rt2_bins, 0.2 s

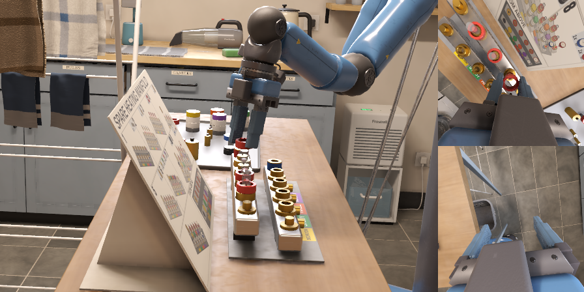R 518 -323 953, 34 0 -94, 0 -100 0, 94. L 531 657 1005, 14 15 -98, 72 -70 0, 34. Base. Camera 576 1924 1338, 0 -96 -27, -100 -2 5

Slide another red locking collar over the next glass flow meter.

0 128 128 128 128 128 128 0 128 128 120 128 128 128 254 128 128 128
